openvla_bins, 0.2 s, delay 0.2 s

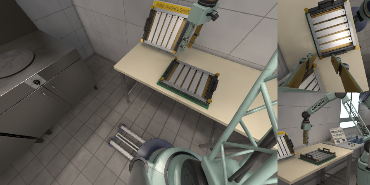R 345 -332 699, 0 51 86, -84 47 -28, 70. Base. Camera 634, 0 -51 -86

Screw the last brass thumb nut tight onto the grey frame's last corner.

done
